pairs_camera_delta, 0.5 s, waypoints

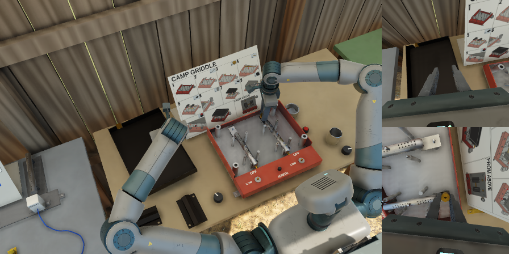R 321 -53 1445, 6 58 81, -6 -81 58, 24. L -99 24 1267, -18 4 98, 93 -33 18, 41. Base. Camera 1239, -5 -57 -82

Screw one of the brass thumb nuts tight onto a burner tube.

R: position x=-4 y=+0 z=+2 rotation rx=+4.1 ry=+39.7 rz=+56.8 grip=-5 | L: position x=-1 y=+0 z=+1 rotation rx=+0.0 ry=+0.1 rz=-0.1 | base forward=+0 left=+0 turn_left=+0.0
